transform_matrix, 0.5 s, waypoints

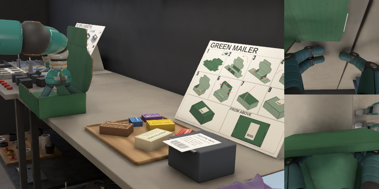R 524 -30 19, -1 0 -100, -99 12 1, 76, tips 0 -47 145, 12 46 147, -12 46 147. L 666 318 4, 30 0 -95, 8 100 3, 30, tips 0 24 129, 12 -22 130, -12 -23 130. Base. Camera 46 -1297 385, 53 81 -23, 84 -54 1
right matrix: -0.118 -0.993 -0.012 0.524 -0.993 0.118 0.001 -0.030 0.000 0.012 -1.000 0.019; gripper: 0.076; thumb: 0.000 -0.047 0.145; index: 0.012 0.046 0.147; middle: -0.012 0.046 0.147
left matrix: -0.951 0.075 0.300 0.666 0.080 0.997 0.005 0.318 -0.298 0.029 -0.954 0.004; gripper: 0.030; thumb: 0.000 0.024 0.129; index: 0.012 -0.022 0.130; middle: -0.012 -0.023 0.130
base: 0.000 0.000 0.000

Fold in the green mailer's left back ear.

right matrix: -0.121 -0.993 -0.002 0.523 -0.993 0.121 -0.007 -0.031 0.007 0.001 -1.000 0.009; gripper: 0.080; thumb: 0.000 -0.049 0.146; index: 0.012 0.048 0.147; middle: -0.012 0.048 0.148
left matrix: -0.953 0.067 0.297 0.639 0.076 0.997 0.019 0.322 -0.295 0.041 -0.955 0.002; gripper: 0.031; index: 0.012 -0.025 0.132; middle: -0.012 -0.022 0.130
